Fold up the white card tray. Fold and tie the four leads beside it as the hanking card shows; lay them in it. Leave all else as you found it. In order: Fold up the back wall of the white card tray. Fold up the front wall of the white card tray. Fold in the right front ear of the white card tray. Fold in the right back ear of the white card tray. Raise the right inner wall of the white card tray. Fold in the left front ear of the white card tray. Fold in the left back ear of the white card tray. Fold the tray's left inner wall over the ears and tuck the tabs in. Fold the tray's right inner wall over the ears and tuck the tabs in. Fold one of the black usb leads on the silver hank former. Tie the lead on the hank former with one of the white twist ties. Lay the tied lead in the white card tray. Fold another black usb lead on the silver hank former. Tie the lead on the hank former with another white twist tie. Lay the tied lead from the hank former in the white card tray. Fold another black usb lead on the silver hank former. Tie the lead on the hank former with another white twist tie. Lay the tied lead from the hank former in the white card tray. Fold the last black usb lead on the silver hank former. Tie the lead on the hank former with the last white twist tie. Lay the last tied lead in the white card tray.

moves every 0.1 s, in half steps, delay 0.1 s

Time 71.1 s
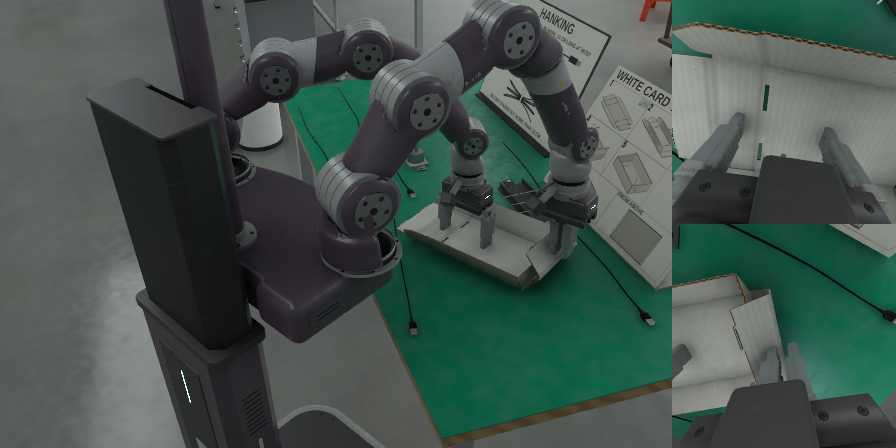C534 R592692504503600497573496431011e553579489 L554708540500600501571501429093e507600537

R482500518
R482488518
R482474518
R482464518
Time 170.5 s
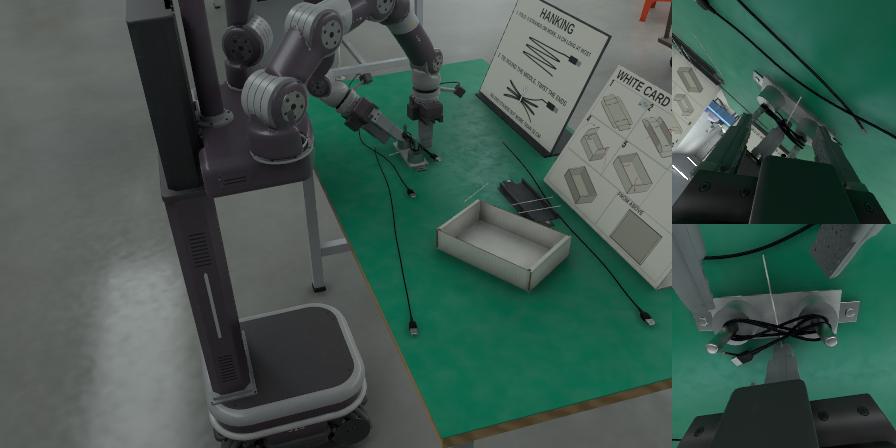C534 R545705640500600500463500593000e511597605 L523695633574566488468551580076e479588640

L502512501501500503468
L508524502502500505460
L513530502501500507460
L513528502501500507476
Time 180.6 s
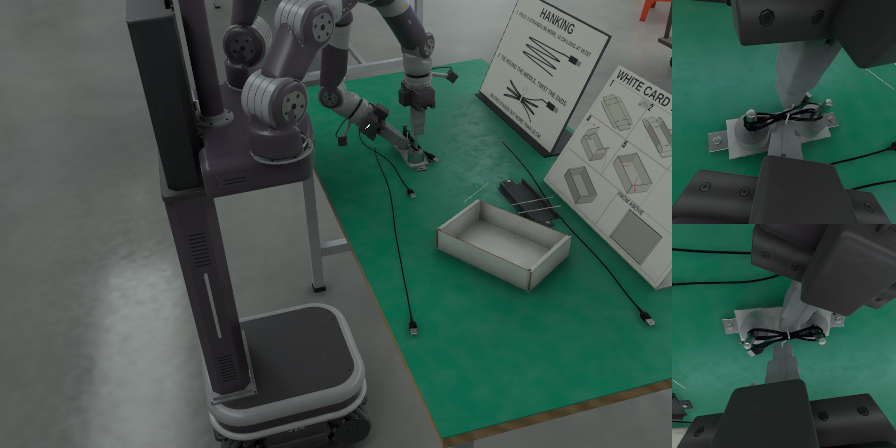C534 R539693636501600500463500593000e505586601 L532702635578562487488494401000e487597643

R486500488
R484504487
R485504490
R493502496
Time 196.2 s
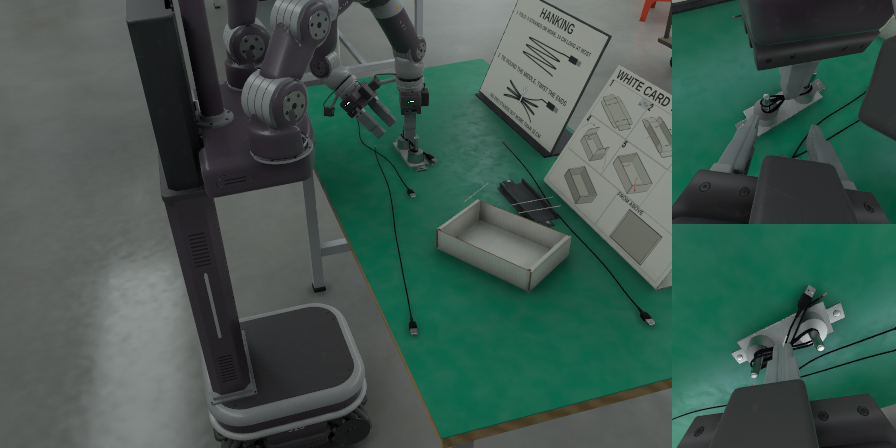C534 R534695636500600500466500406000e503586602 L520694642565568466454500411060e479585661

R498498499500618500500
R499498497500618500500
R499498497500618500500
R498498499500618500500
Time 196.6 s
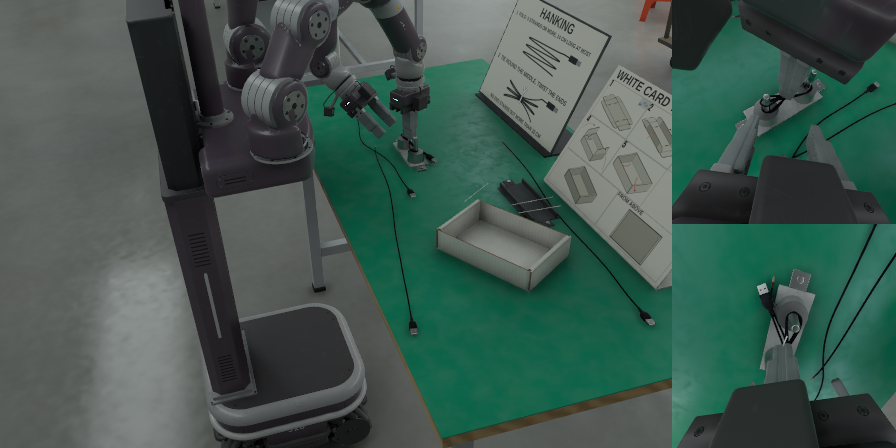C534 R534695636500600500411500454000e503586601 L520694642565568466454500411060e479585661

R498498499500618500500
R498498499498618499500
R499498497498610499520
R498498499501570498500
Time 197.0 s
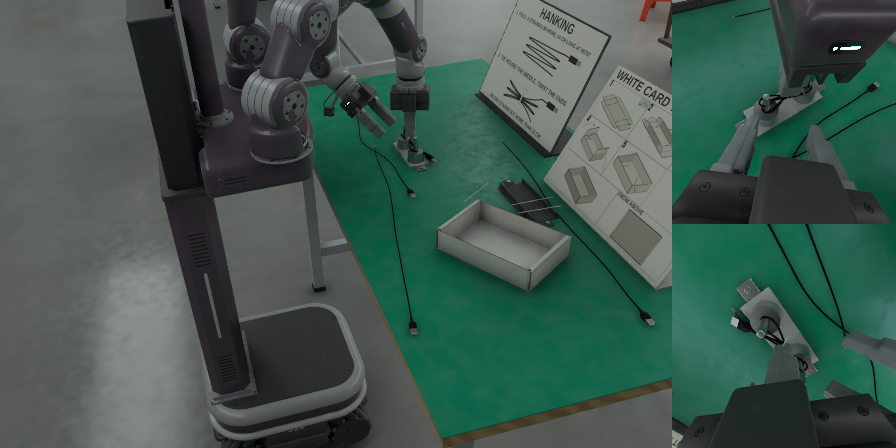C534 R534695636500600500409500541015e503586602 L520694643565568466454500411060e479585661

R498498499501528498500
hold
R499496497500500500510
R499478497
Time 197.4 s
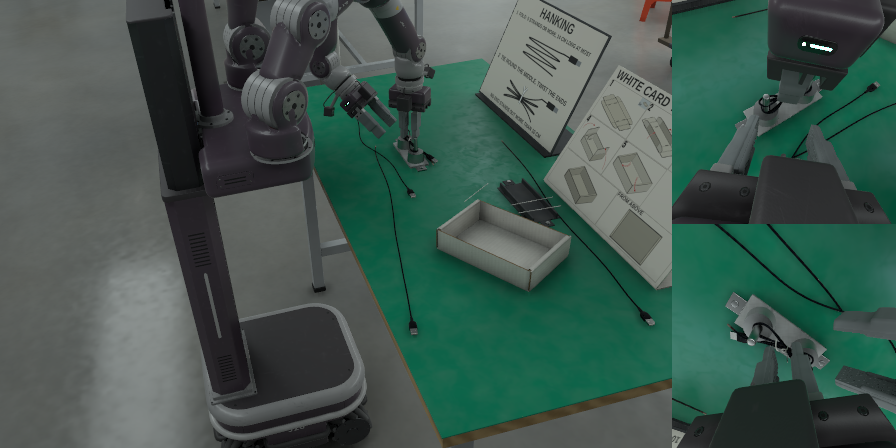C534 R534695635500600500411500546030e503586601 L520694643565568466454500411060e479585661

R498462499
R498468499
hold
hold
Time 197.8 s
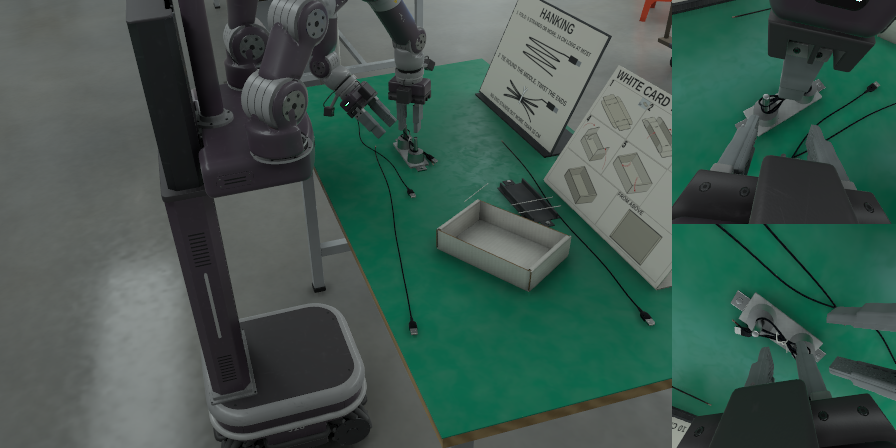C534 R534690636500600500411500546030e502582600 L520694642565568466454500411060e479585661

hold
hold
R498498499500454500488
R498498499500410500500
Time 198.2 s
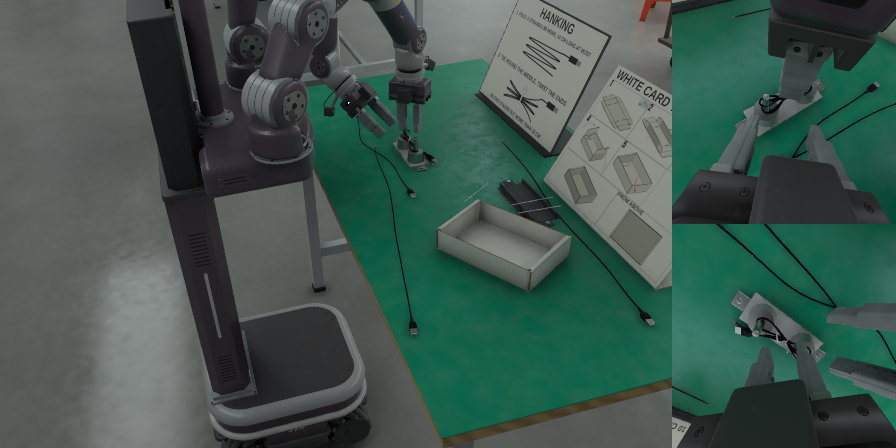C534 R534690636500600500407500536018e502583600 L520694642565568466454500411060e479585661

R498498499500390500500
R499498497502388501500
R499498497502388501500
R499498497500388500500
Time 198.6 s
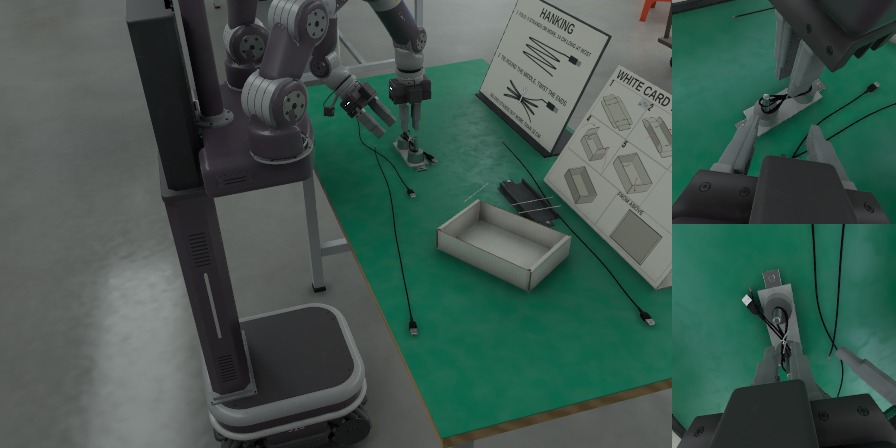C534 R534690635500600500414500449018e502583600 L520694642565568466454500411060e479585661

R498500499500388500500
R499500497500388500500
R499498497500388500500
R497498496502388501500
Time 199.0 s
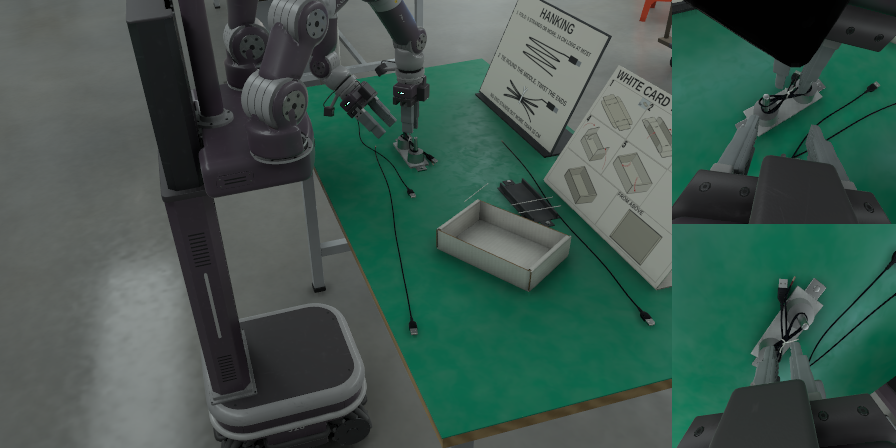C534 R534690635500600500478500402018e502583600 L520694642565568466454500411060e479585661

R497498496502388501500
R500500496500388500500
R499500497500388500500
R498500499500388500500
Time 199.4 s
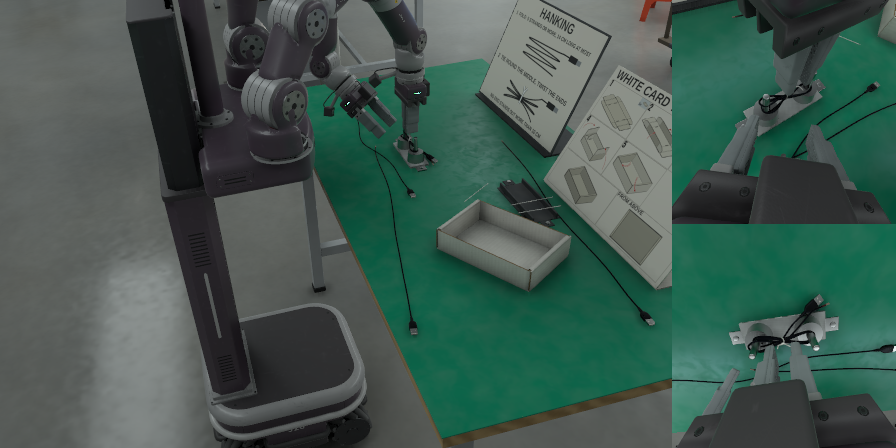C534 R534690635500600500547500412018e502583600 L520694642565568466454500411060e479585661

R498498499500388500500
R499498497500388500500
R499498497500388500500
R499500497502396501500
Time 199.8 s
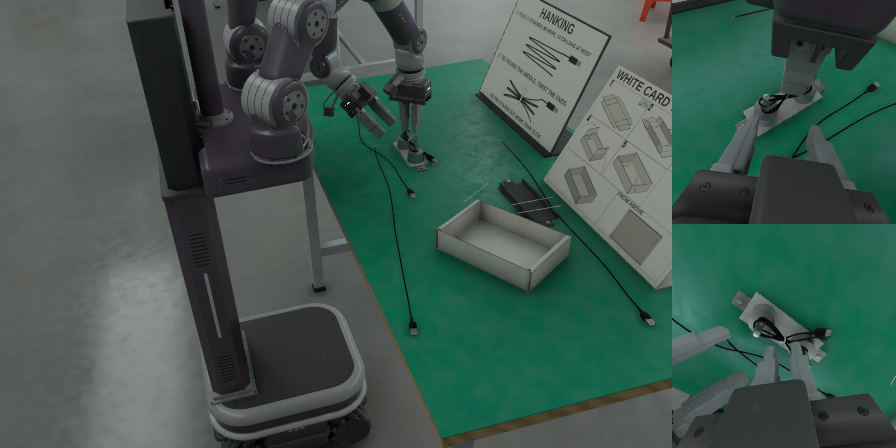C534 R535690635500600499596500473018e502583600 L520694642565568466454500411060e479585661

R498510499502434501500
R498520499501474498500
R498526499
R498524499500500500482
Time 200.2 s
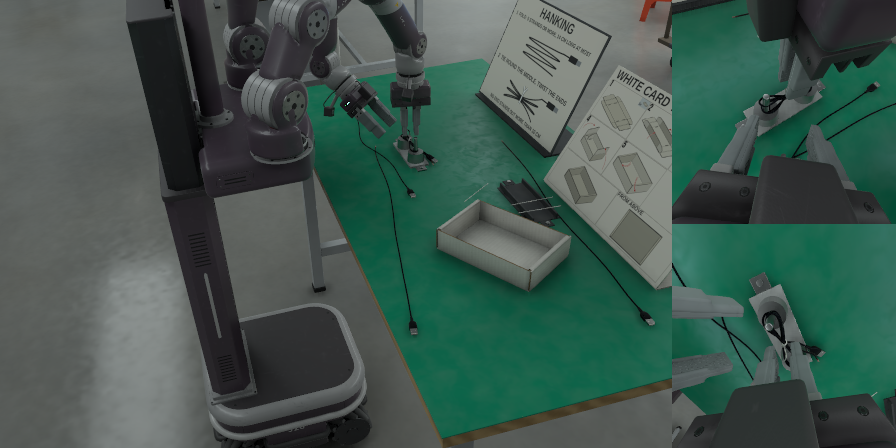C534 R534695635500600500600500503018e503585601 L520694642565568466454500411060e479585661

R499516497
hold
hold
hold
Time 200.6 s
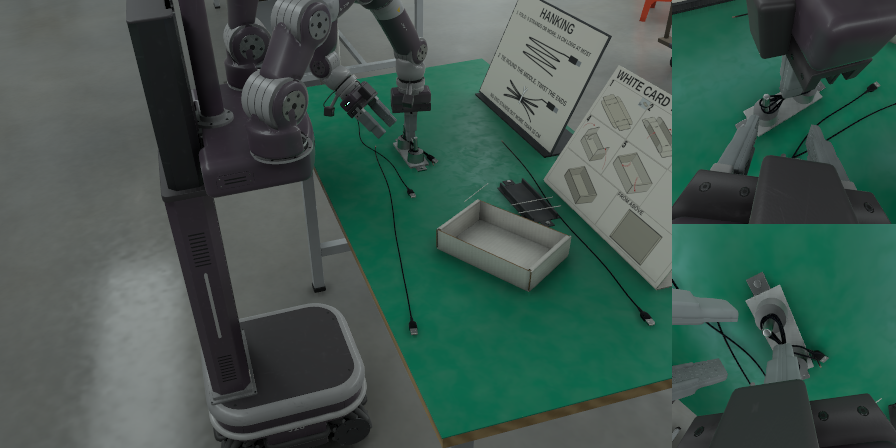C534 R535696635500600500600500503000e504586601 L520694642565568466454500411060e479585661

hold
R498498499
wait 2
R496498498500546500500
R496496498500590500500
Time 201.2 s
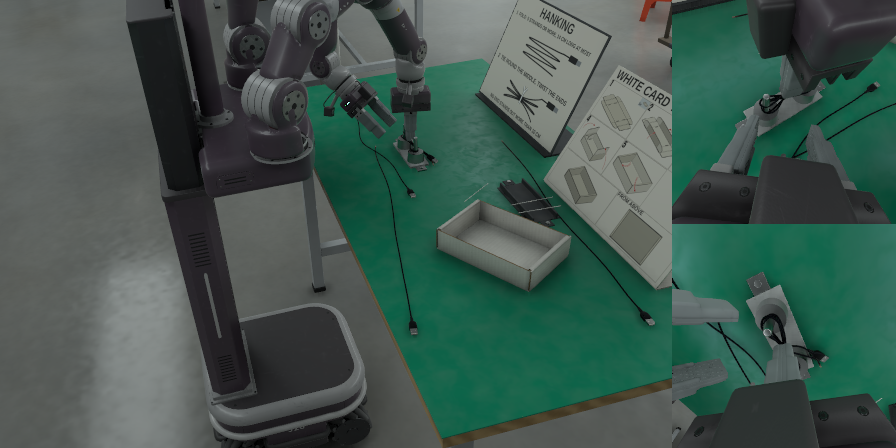C534 R534696635500600500598500481000e503586601 L520694642565568466454500411060e479585661

R498496499500610500500
R497496501498612499500
R497496501498612499500
R497496501500612500500
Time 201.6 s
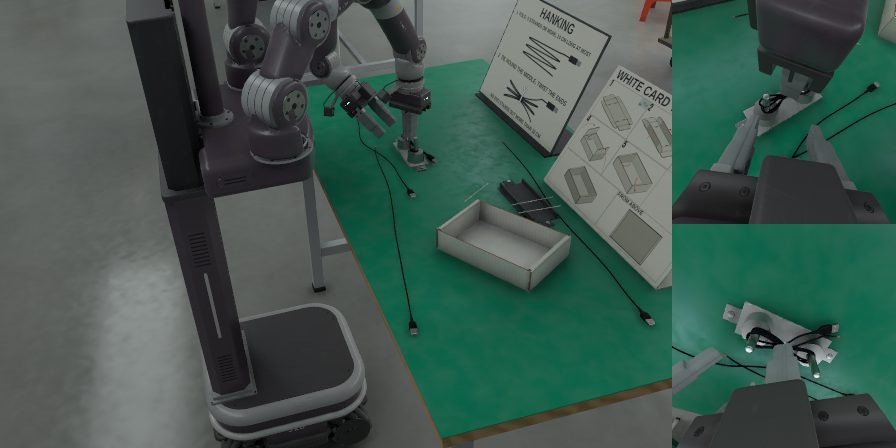C534 R534696635500600499563499422000e503586601 L520694642565568466454500411060e479585661

R498496499501612498500
R498498499500612500500
R497498501500612500500
R500498500500612500500
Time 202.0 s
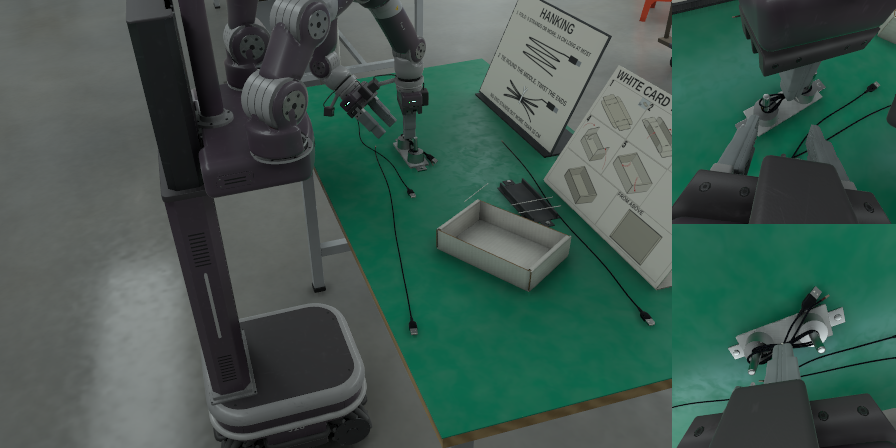C534 R534695636500600500487500401000e503586601 L520694642565568466454500411060e479585661

R500498500500612500500
R500498500500612500500
R500498500500612500500
R500498500500612500500
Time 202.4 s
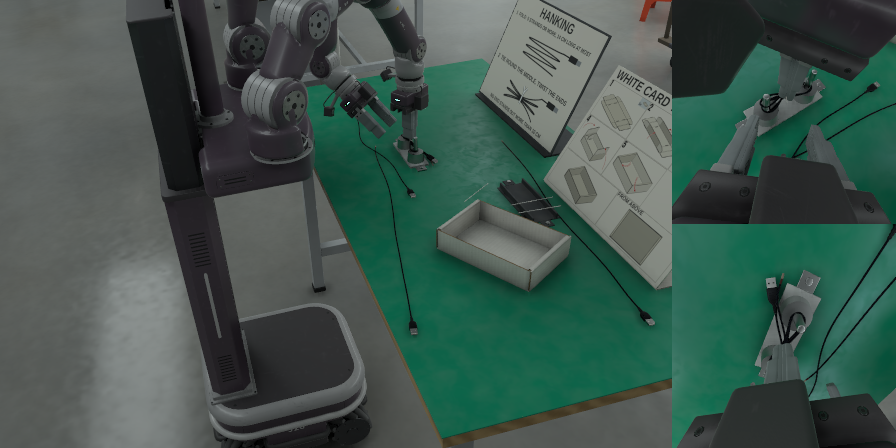C534 R534695636500600500414500449000e503586602 L520694643565568466454500411060e479585661

R501498498498612499500
R501498498498612499500
R499500497501612498500
R499500497501604498520
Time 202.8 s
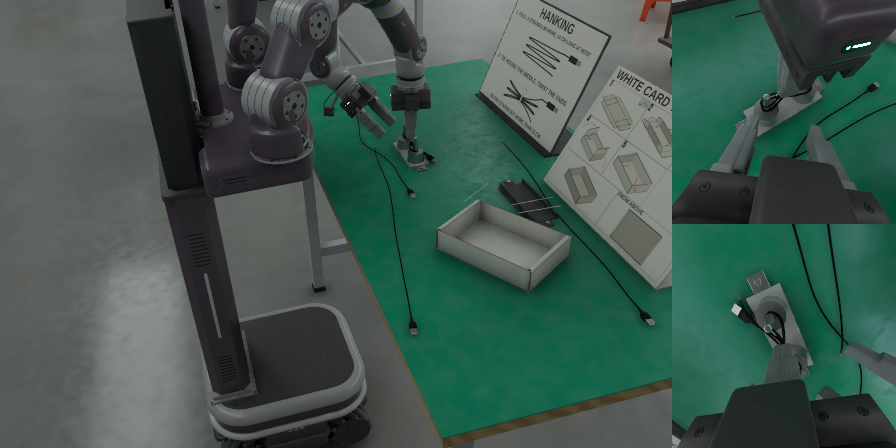C534 R535695636500600500404500527000e503586602 L520694643565568466454500411060e479585661

R499498497500566500500
R501498498500526500500
hold
R498494499500500500510
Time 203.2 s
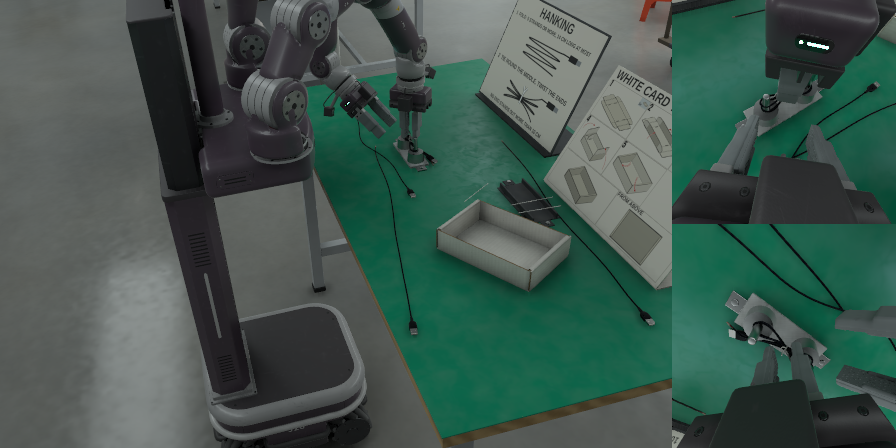C534 R535695636500600500411500546020e503586601 L520694642565568466454500411060e479585661

R498476499
R498460499
R496468498
hold
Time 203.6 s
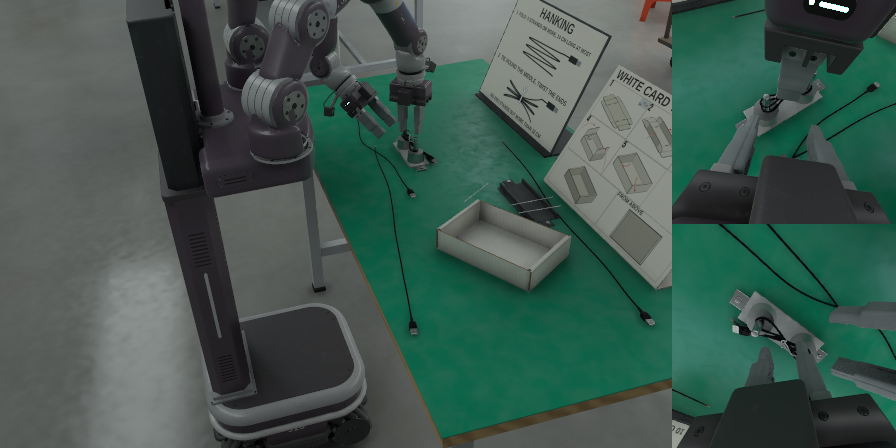C534 R535690636500600500411500546030e502583600 L520694642565568466454500411060e479585661

hold
R501500498
hold
hold
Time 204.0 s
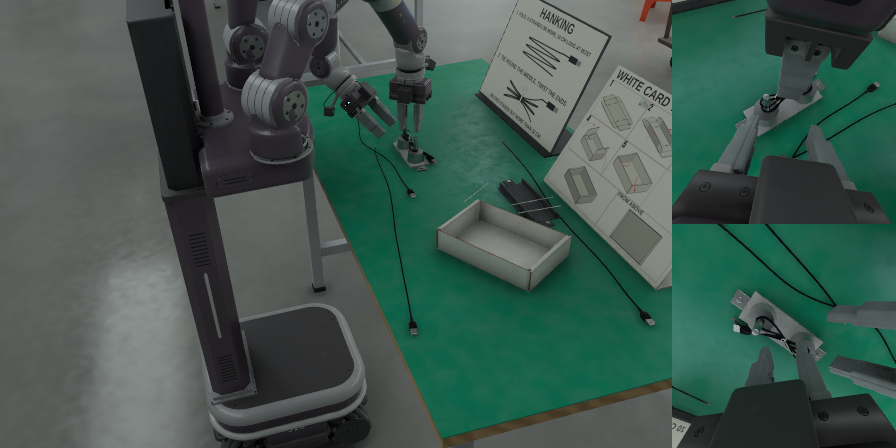C534 R535690636500600500411500546030e502583600 L520694643565568466454500411060e479585661

R498498499500452500488
R498498499500406500500
R498498499500384500500
R498498499501384498500
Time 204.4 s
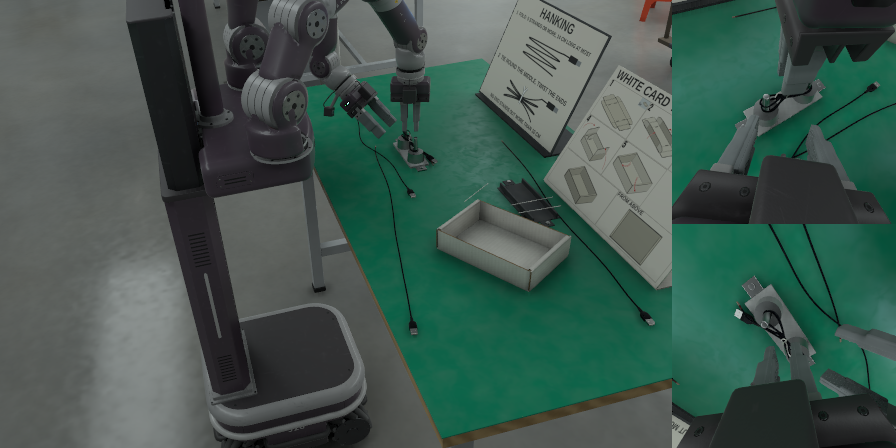C534 R535690636500600499401500484018e502583600 L520694643565568466454500411060e479585661

R498498499502384501500
R499498497502384501500
R499498497500384500500
R496500498500384500500
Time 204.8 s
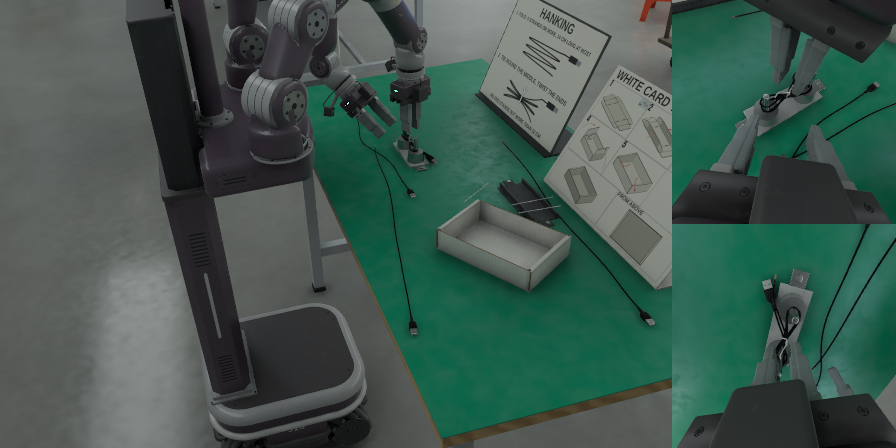C534 R535690636500600500438500422018e502583600 L520694642565568466454500411060e479585661

R496500500500382500500e503498504
R496500498500382500500 Le498498499
R496498498500384500500
R495498497502384501500
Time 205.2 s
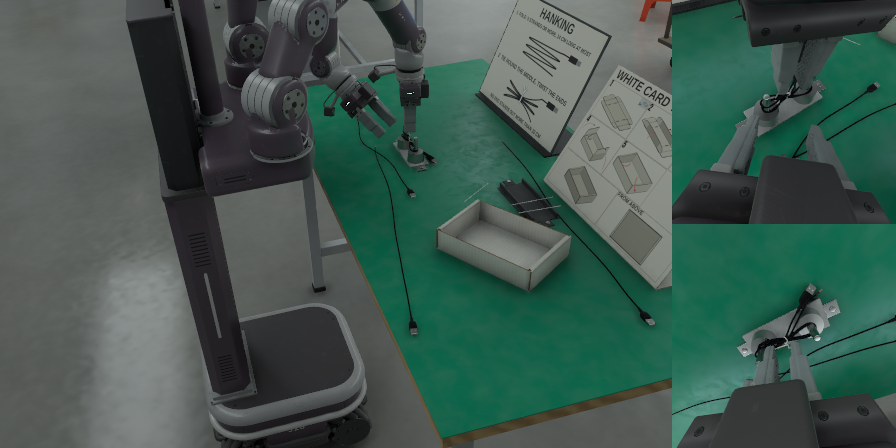C534 R534690636500600499517499402018e502583600 L520694643565568466454500411060e479585661

R496496498502384501500
R499500497500384500500
R499500497500382500500
R498498499500382500500
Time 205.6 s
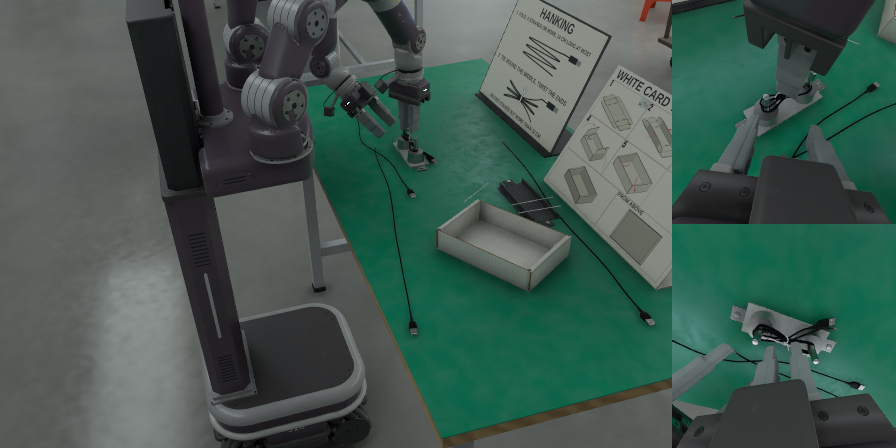C534 R534690636500600500585500447018e502583600 L520694642565568466454500411060e479585661

R498498499500384500500
R498500499501392498500
R499510497500430500500
R499522497500472500500
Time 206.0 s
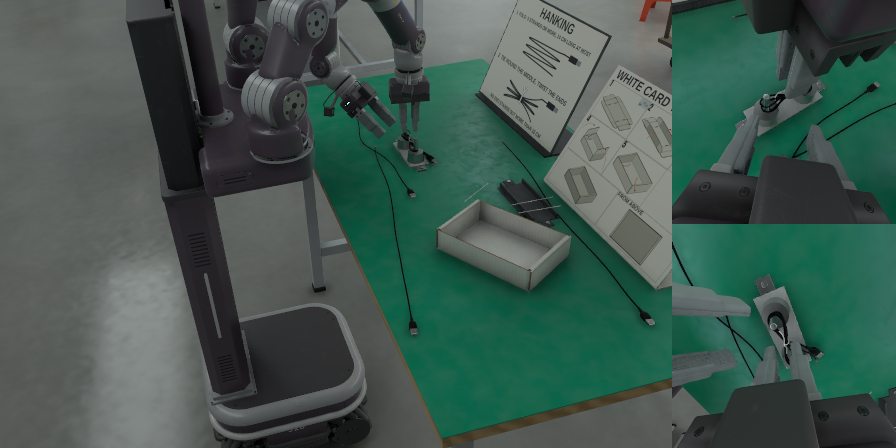C534 R534691636500600500599500516018e502583600 L520694642565568466454500411060e479585661

R499528497
R498528499500502500482
R498516499500502500500
R498504499
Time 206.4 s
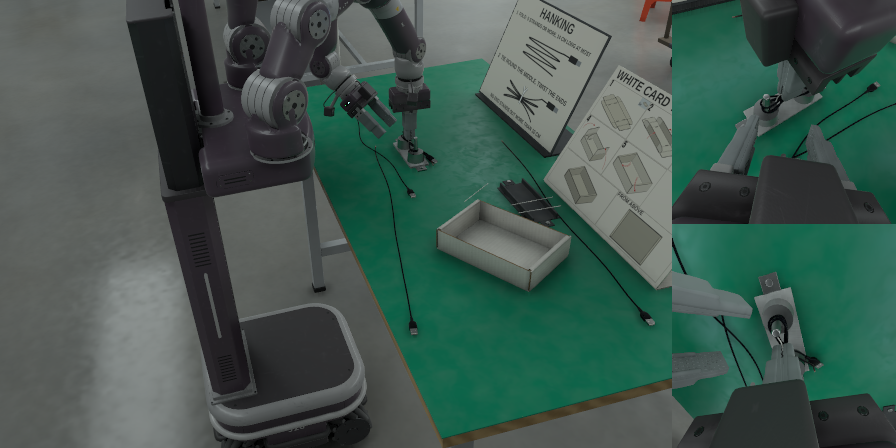C534 R534696636500600499598500518000e503587602 L520694643565568466454500411060e479585661

hold
hold
hold
hold
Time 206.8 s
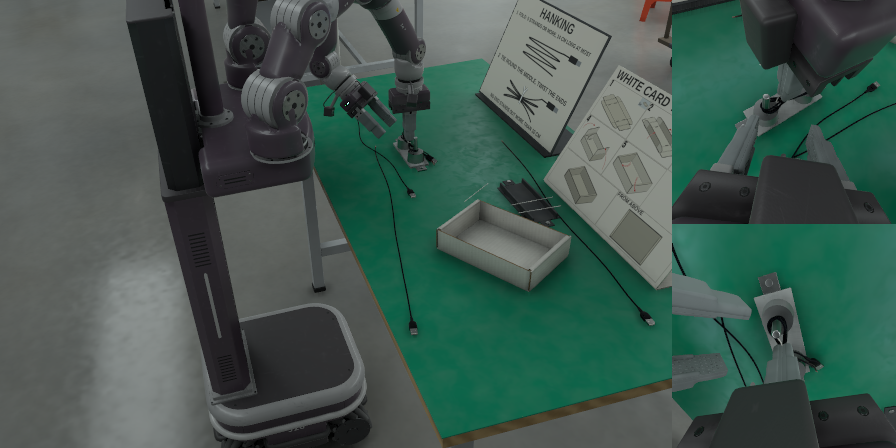C534 R534696636500600499598500518000e503587602 L520694642565568466454500411060e479585661

hold
R500498500500546500500
R501498498500594500500
R501496498501614498500
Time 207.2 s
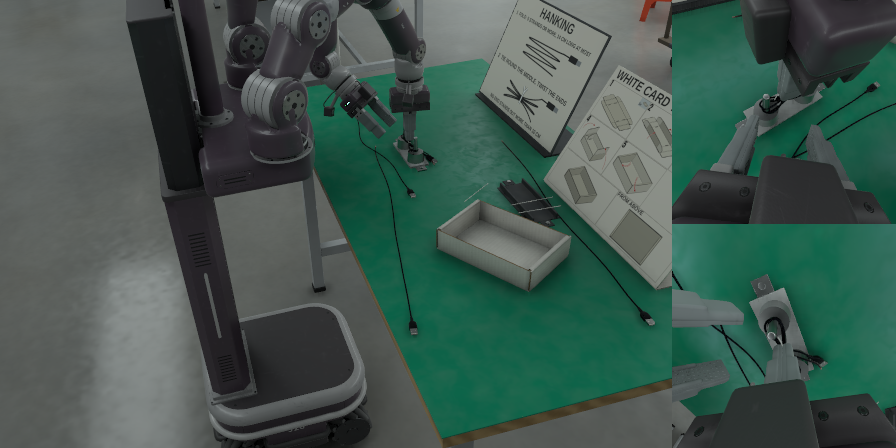C534 R534696636500600500599500486000e503587602 L520694642565568466454500411060e479585661

R501496498501616498500
R501496498500618500500
R501496498500618500500
R499496497500616500500
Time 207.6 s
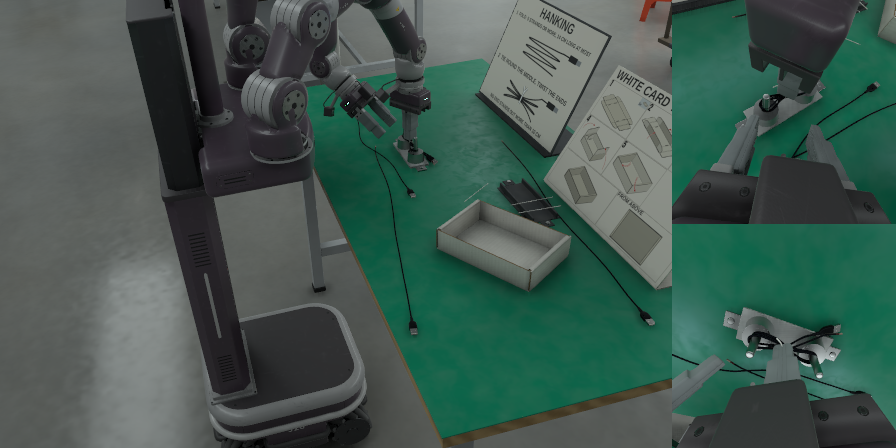C534 R535696636500600500555500417000e503586602 L520694642565568466454500411060e479585661

R499498497500616500500
R500498496500616500500
R500498496500616500500
R499498497500618500500
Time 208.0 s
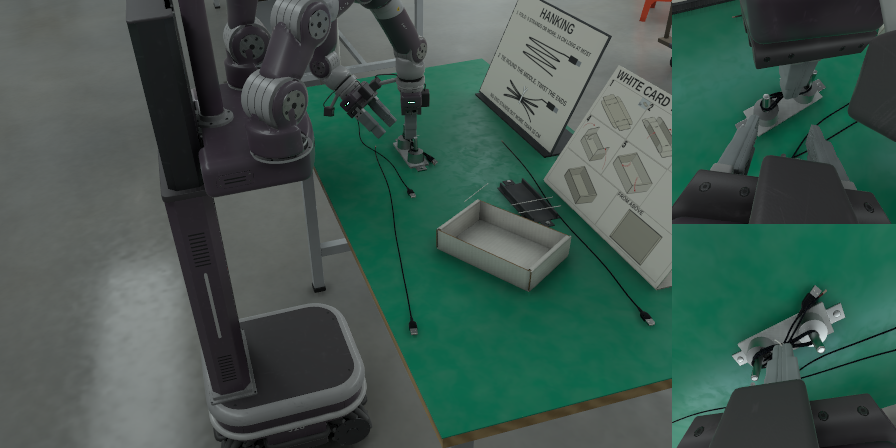C534 R535696635500600500475500403000e503586601 L520694643565568466454500411060e479585661

R497498496500618500500
R497498496500616500500
R497498496500616500500
R497498496498618499500
